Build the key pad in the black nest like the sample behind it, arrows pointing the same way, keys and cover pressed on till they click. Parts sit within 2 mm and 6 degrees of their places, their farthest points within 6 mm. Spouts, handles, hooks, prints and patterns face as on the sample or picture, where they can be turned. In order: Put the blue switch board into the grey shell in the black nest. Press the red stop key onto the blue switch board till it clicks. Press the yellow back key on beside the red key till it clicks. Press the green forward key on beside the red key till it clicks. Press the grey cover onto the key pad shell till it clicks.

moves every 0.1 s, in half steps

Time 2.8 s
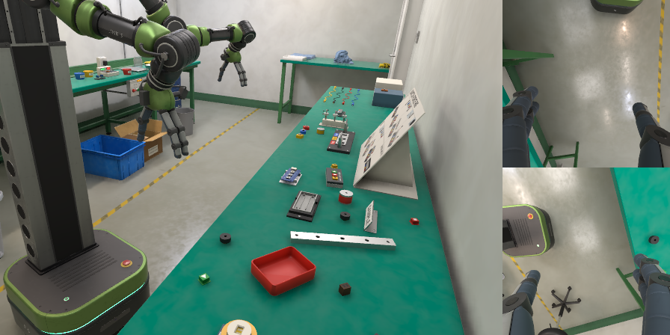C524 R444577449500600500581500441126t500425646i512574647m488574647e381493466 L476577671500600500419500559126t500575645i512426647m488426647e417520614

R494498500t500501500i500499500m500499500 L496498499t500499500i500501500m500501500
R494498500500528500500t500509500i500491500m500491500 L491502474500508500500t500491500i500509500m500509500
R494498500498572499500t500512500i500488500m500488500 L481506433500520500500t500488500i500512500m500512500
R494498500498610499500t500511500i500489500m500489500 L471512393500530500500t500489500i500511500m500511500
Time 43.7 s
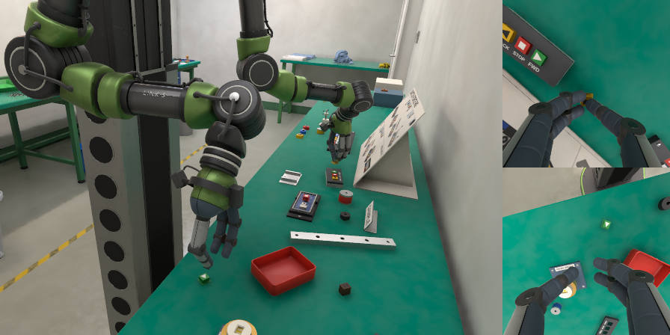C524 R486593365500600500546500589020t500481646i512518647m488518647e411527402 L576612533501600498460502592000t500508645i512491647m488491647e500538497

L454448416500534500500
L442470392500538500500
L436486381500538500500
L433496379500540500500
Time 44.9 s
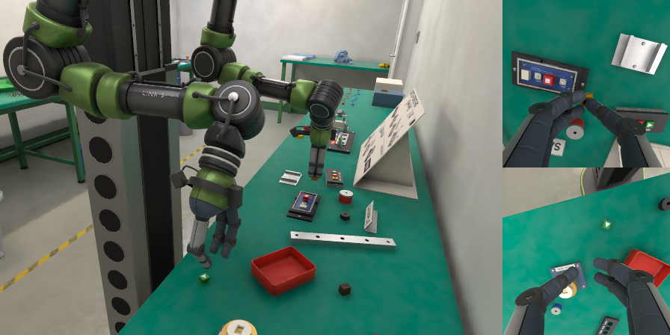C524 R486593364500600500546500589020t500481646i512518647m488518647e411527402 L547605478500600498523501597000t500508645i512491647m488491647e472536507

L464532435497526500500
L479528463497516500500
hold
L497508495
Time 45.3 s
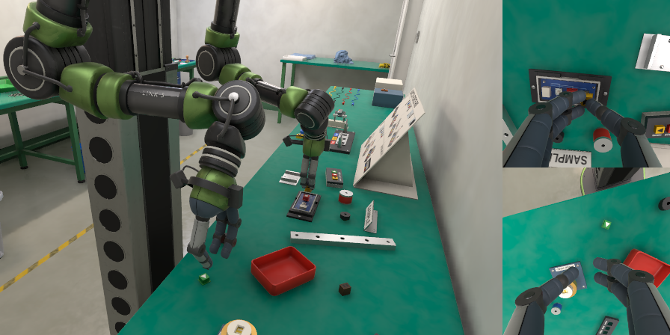C524 R486593364500600500546500589020t500481646i512518647m488518647e411527402 L543609470500600498534502594000t500508645i512491647m488491647e474536510

hold
hold
hold
L500506500
L500514500500502500500
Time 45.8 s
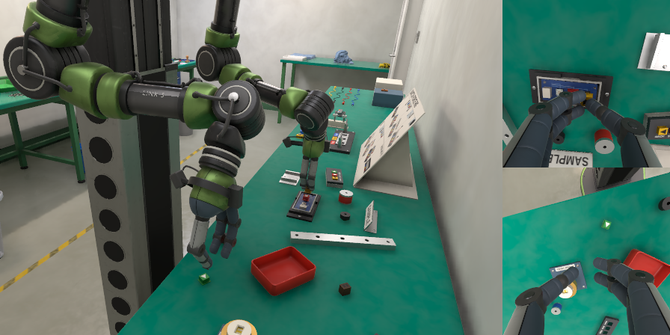C524 R486593364500600500546500589020t500481646i512518647m488518647e411527402 L543610469500600497534503594000t500508645i512491647m488491647e474536510

L500516500
L500514500
L500512500
L498512499
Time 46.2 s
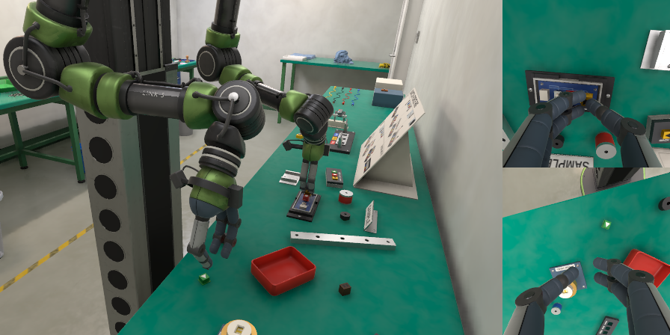C524 R486593364500600500546500589020t500481646i512518647m488518647e411527402 L543612469500600497535503594000t500508645i512491647m488491647e474536510

L497514500
L497516500
hold
hold
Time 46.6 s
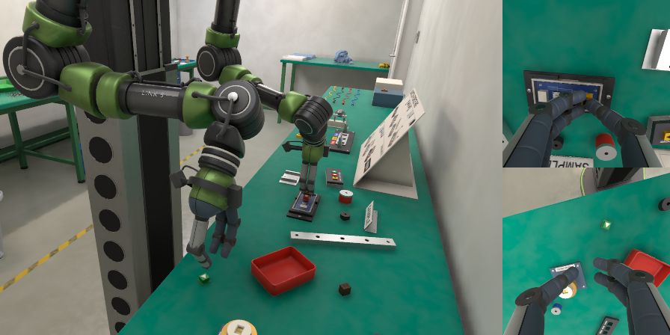C524 R485593364500600500546500589020t500481646i512518647m488518647e411527402 L543613469500600498535502594000t500508645i512491647m488491647e474536510

hold
R496518517500510500500 L500504500t500495498
R489538538501522498500 L499492502t500499498i500501498m500501498
R480558560501534498500 L499478502t500507500i500494499m500494499
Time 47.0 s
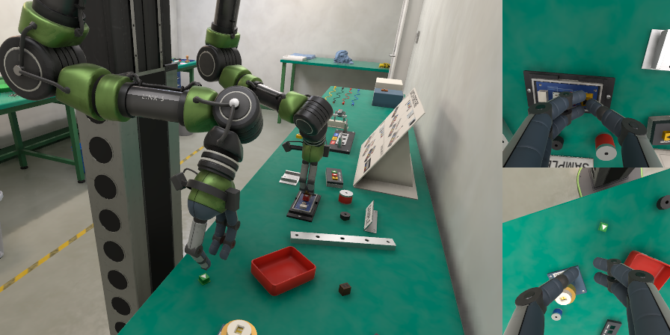C524 R484597368501600500552500585020t500481646i512518647m488518647e410527400 L543613469500600498535502594000t500508645i512491646m488491646e474536510

R477570570501540498500 L502464510t500513501i500489500m500489500
R474576573503542500500 L513460537t500513501i500489501m500489501
R474578570503542500500 L528468569503500500500
R479574555503538500500 L541476596t500503500
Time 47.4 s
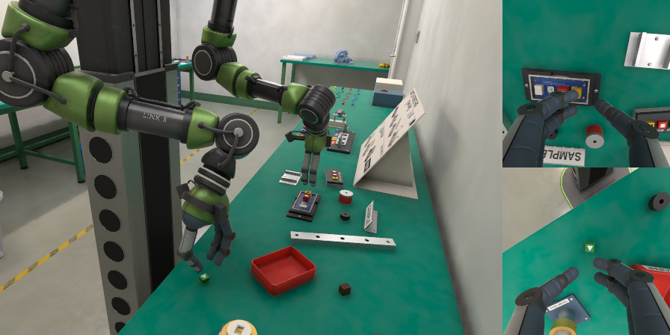C524 R481609379502600501571498571020t500481646i512518647m488518647e410527390 L545607476500600498535502594024t500521645i512480647m488480647e471535510

R485564539503532500500 L549484611
R492544522503522500500 L554488618
L557490621
L555490624
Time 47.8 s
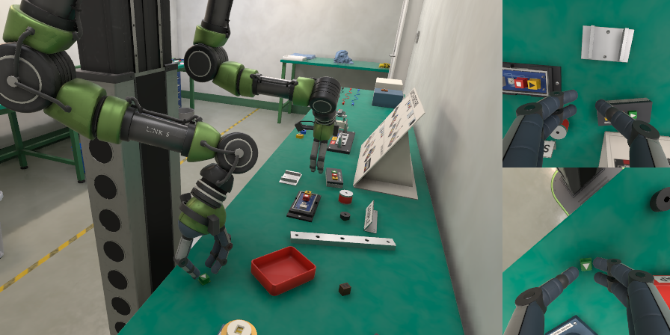C524 R479616383502600501578498562020t500481646i512518647m488518647e412528387 L553605492499600498535502594025t500521646i512480647m488480647e466535503

L550490625504500498500
L541490630
L531490630
R500500500 L519490625
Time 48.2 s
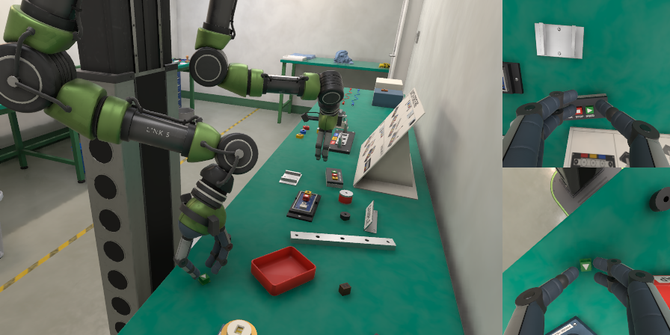C524 R479616383502600502579497562020t500481646i512518647m488518647e412528387 L560604515499600498535502594025t500521646i512480647m488480647e469536494

L507492612
L500494577
L498496543
hold
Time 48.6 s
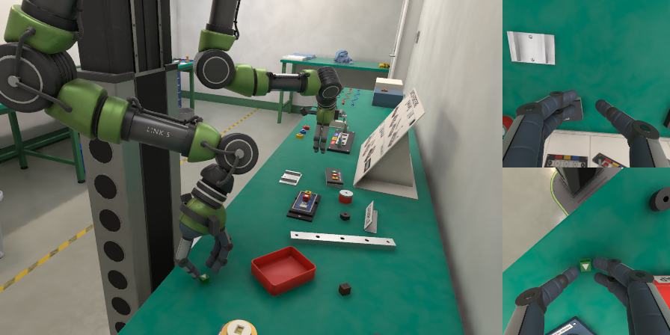C524 R479616383502600502579498562020t500481646i512518647m488518647e412528387 L561603528500600499535501594025t500521646i512480647m488480647e472537490

hold
hold
L498500499501500498500
hold
hold
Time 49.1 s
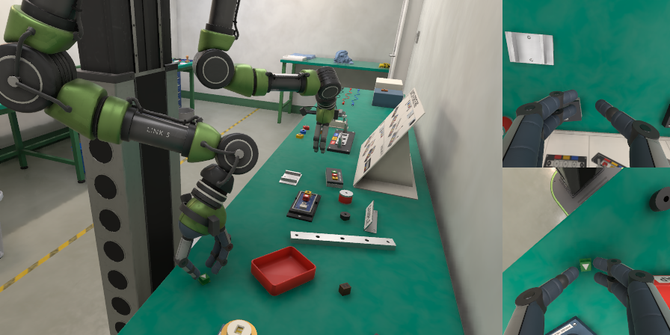C524 R479616383502600502579498562020t500481646i512518647m488518647e412528387 L561603528500600500535500594025t500521646i512480647m488480647e472537489

L500500500
R498502499t500505500i500494500m500495500
R498508499
R498512499t500505500m500495500
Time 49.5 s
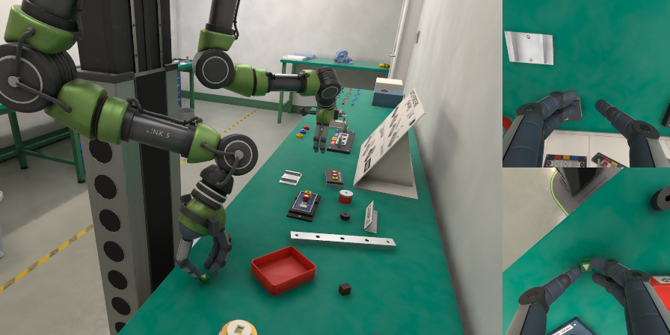C524 R479616383502600502579498562013t500484646i512514647m488515647e412528387 L561603528500600500535500594025t500521646i512480647m488480647e472537490

R500512500t500505500i500494500m500495500
R500510500t500505500i500494500m500495500
Rt500505500i500494500m500495500
Rt500505500i500494500m500495500
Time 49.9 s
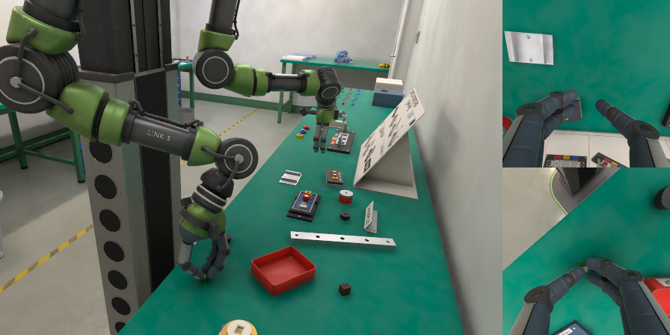C524 R479618383502600502579497562002t500490646i512509647m488509647e413529387 L561603528500600500535500594025t500521646i512480647m488480647e472537490

Rt500506500i500499500m500495500
Rt500503498i500496498m500497498
Rt500505497i500494497m500495497
hold
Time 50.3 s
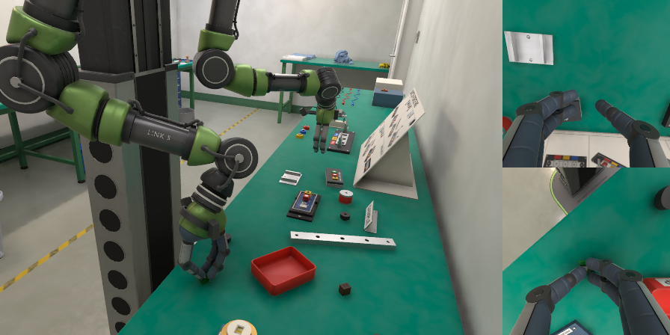C524 R479618383502600502579498562000t500491645i512508647m488508647e413529387 L561603528500600500535500594025t500521646i512480647m488480647e472537490

Ri500494497
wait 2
R497488500501502490500
R497474500502504483500
R499450507504510474500i500495498m500496498
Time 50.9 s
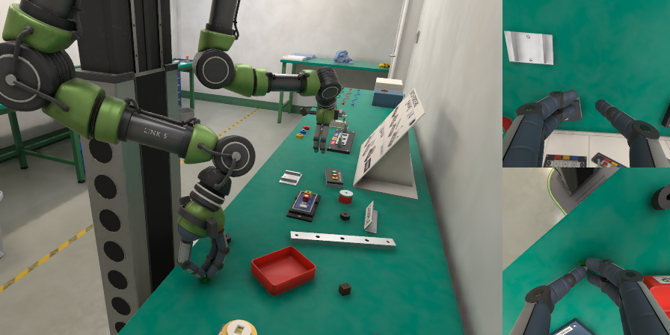C524 R479617383506600502579494561000t500491645i512508647m488508647e410527387 L561603528500600500535500594025t500521646i512480647m488480647e472537490

R504436520505518470500t500503498m500497498
R521438552511526472500
R538450585515532479500
R554468612520536489500t500504498m500497499
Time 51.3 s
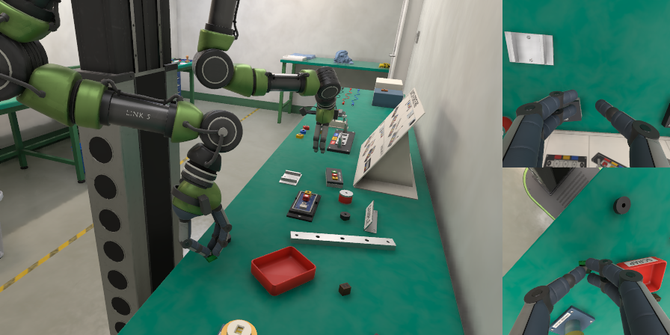C524 R482607390522598505584479550000t500491645i512508647m488508646e404524381 L561603528500600500535500594025t500521646i512480647m488480647e472537490

R562484624522536495500t500505498
R569494628520538501500t500506498i500495498m500496499
R575498628519538506500
R582500626516538509500
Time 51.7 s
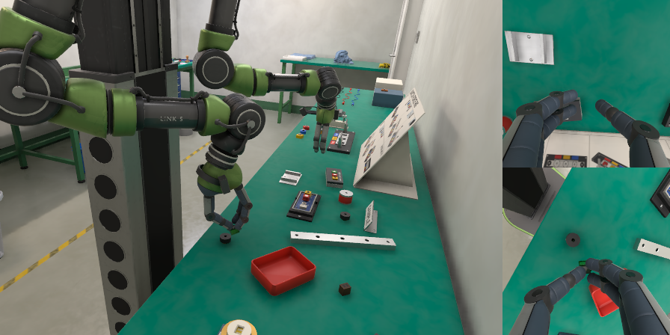C524 R493605410525596510592473528000t500491645i512508647m488508646e419530373 L561603528500600500535500594025t500521646i512480647m488480647e472537490

R586500624513538509500
R593500619511538509500
R596498615509538511500
R600498610508538512500
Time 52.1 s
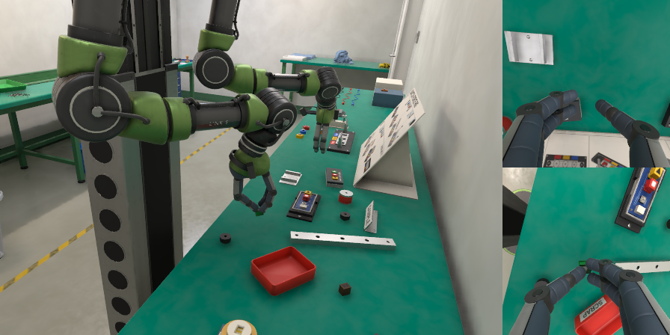C524 R508605430522597511597477506000t500491645i512508647m488508646e439537381 L561603528500600500535500594025t500521646i512480647m488480647e472537490

R604498606506538511500
R608498601504538511500
R609498597501538514500
R604504587498536517500
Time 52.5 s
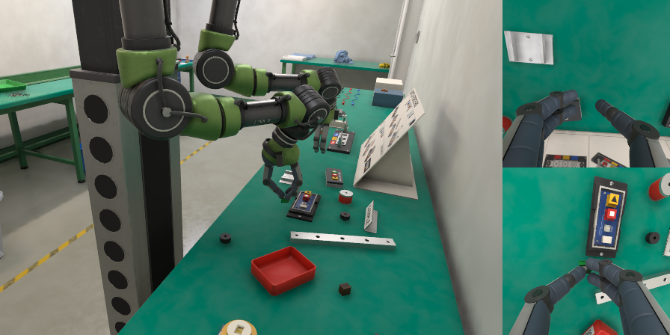C524 R525605447517598508597484484000t500491645i512508647m488508646e460539394 L561603528500600500535500594025t500521646i512480647m488480647e472537490

R593512572493532520500
R569522552490526521500
R545526531489520522500
R519520514491512516500
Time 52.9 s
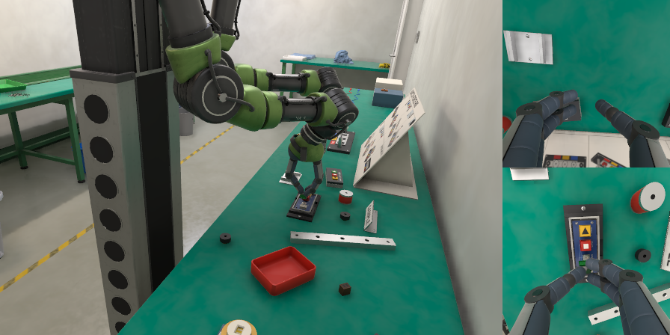C524 R538609457506600501595495469000t500491645i512508647m488508646e480534406 L561603528500600500535500594025t500521646i512480647m488480647e472537490

Rt500505498
Rt500504498i500496498m500497498
Rt500504499m500497499
hold
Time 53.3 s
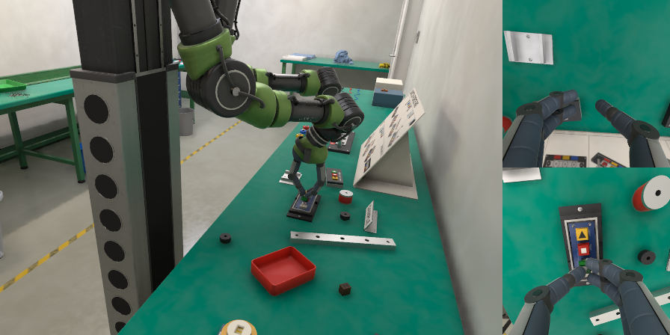C524 R539610458502600499594498467000t500491645i512508647m488508646e483533408 L561603528500600500535500594025t500521646i512480647m488480647e472537489

hold
hold
R500508500
R499514502500498500500
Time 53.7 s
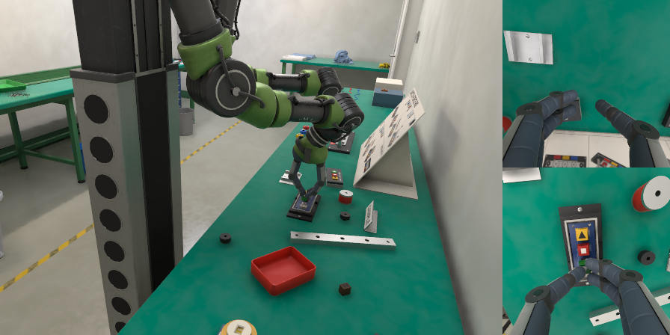C524 R539610458502600499594498467000t500491645i512508647m488508646e483533408 L561603528500600500535500594025t500521646i512480647m488480647e472537490

R497516500
R497514500
R498512499
R498512499
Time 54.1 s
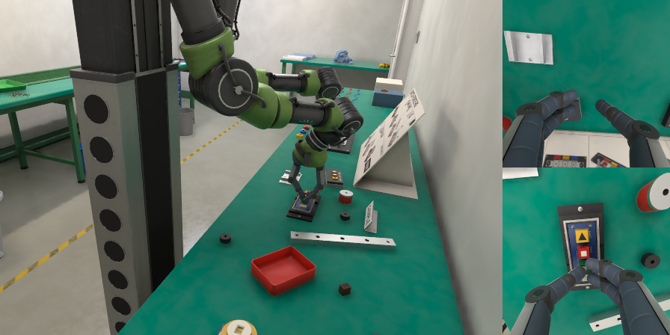C524 R539613458502600499595498467000t500491645i512508647m488508646e484532409 L561603528500600500535500594025t500521646i512480647m488480647e472537490

R498514499
R497516497t500505498i500495499
R497516497t500506497m500497498
Rm500496498
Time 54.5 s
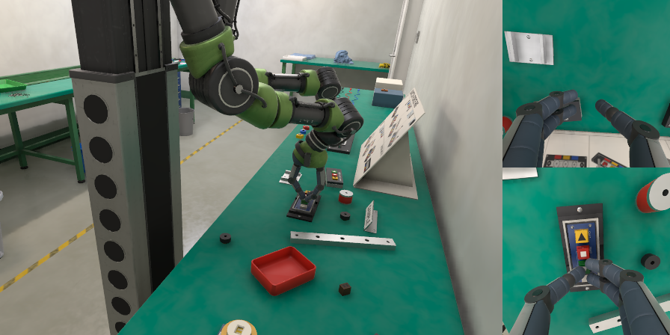C524 R539613458502600499594497467000t500490645i512507646m488507646e485532409 L561603528500600500535500594025t500521646i512480647m488480647e472537490

R496516499
Ri500495499m500497499
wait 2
R496518499
R496522499
R496524499
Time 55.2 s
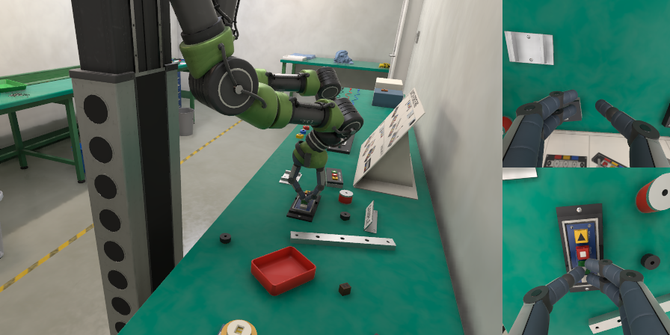C524 R539613458503600500594497467000t500489645i512507645m488507646e485532409 L561603528500600500535500594025t500521646i512480647m488480647e472537490

R496528499
hold
hold
hold
R494532498
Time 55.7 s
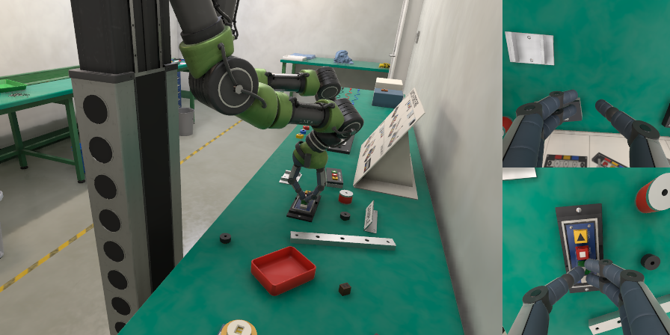C524 R540613458503600500594497467000t500489645i512506645m488506646e485532409 L561603528500600500535500594025t500521646i512480647m488480647e472537490

R494538498
hold
hold
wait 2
R493524499
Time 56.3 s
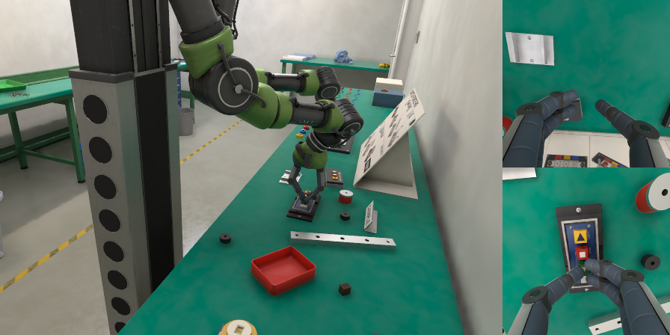C524 R540614458503600500594497467001t500489645i512506644m488506645e485532409 L560603528500600500535500594025t500521646i512480647m488480647e472537490

R493510499
R493502499
R496498499
R496498499
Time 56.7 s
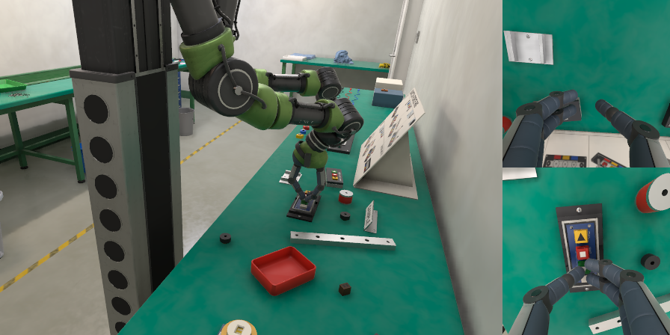C524 R540613458503600500594497467000t500489645i512507645m488506646e484532409 L561603528500600500535500594025t500521646i512480647m488480647e472537490

hold
hold
hold
hold
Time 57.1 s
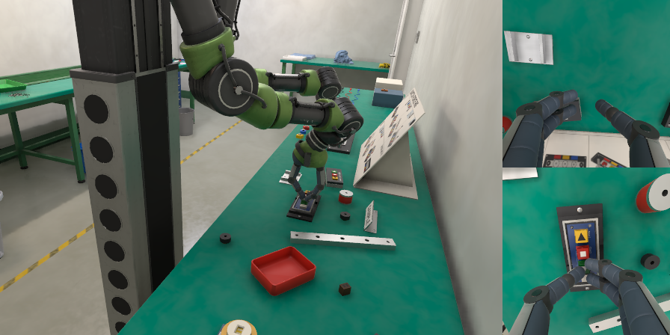C524 R539613458502600499595497467000t500490645i512507646m488507646e484532409 L561603528500600500535500594025t500521646i512480647m488480647e472537490

R496500499i500496499
R496494499501500498500t500499499i500503500m500504500
R495482496504498493500t500486501i500517501m500517501
R496470489509496484500t500478501i500520501m500521501
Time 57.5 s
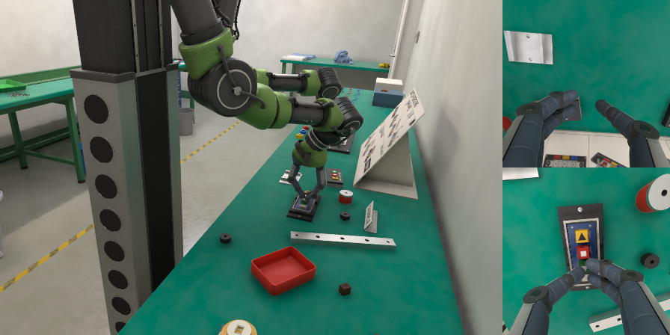C524 R539613458503600499595497467001t500490645i512508646m488508646e483533408 L561603528500600500535500594025t500521646i512480647m488480647e472537490

R500468463512490476500t500478500i500523500m500523500
R505474430514482472500t500486500
R511484399508476472500
R516492377502472476500i500504500
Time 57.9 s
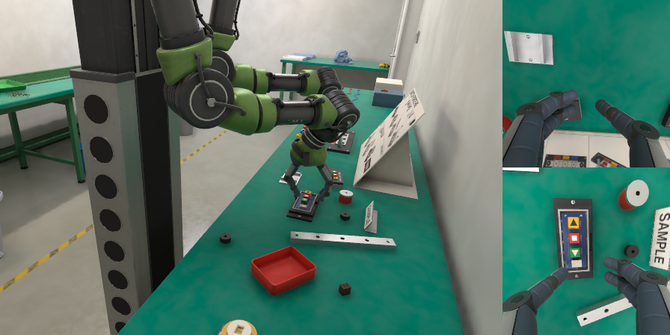C524 R540608449517598508596485475049t500466646i512532647m488533646e473537400 L561603528500600500535500594025t500521646i512480647m488480647e472537489

R518498365495470478500t500499500
R518500360490470481500
R518500360487470484500
R519500358485470487500
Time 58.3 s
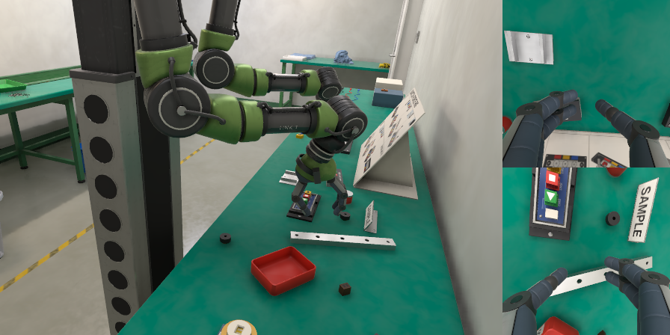C524 R544607427527596509596474492052t500465646i512533647m488534646e465538394 L561603528500600500535500594025t500521646i512480647m488480647e472537490

R519500358484470488500
R519500358481470491500
R519500358480470496500
R521498359480470499500
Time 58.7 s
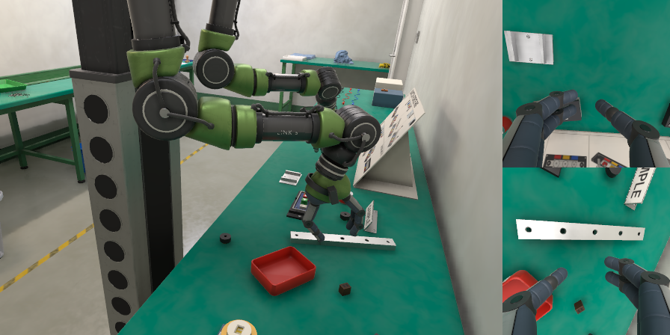C524 R548607404531595505594469511052t500465646i512534647m488534646e463538391 L561603528500600500535500594025t500521646i512480647m488480647e472537490

R521498359480470501500
R522498361479470503500
R524500359481470507500
R522500358482470511500
